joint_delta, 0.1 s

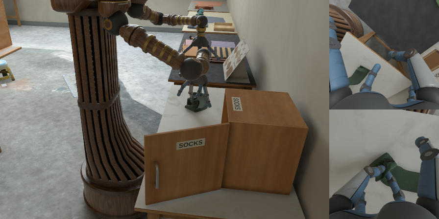R joints 24 68 -103 108 73 -97 32, 496 -15 861, -14 -20 -97, 55 80 -24, 1, tips 0 -8 180, 116 0 176, -1 13 179, -123 0 175. L joints 84 73 -93 124 74 -97 -54, 514 434 978, 0 0 -100, 5 100 0, 40, tips 0 30 179, 146 0 158, 0 -29 179, -145 0 158. Torso joints 384. Base. Camera 505 -1692 1655, -10 88 -46, 99 12 2

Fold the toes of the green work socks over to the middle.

R462495496451499499465499t500528480i500500500m501463473r493500495 L500500500501500500500499t500500500i500500500m500500500r500500500 B500500500
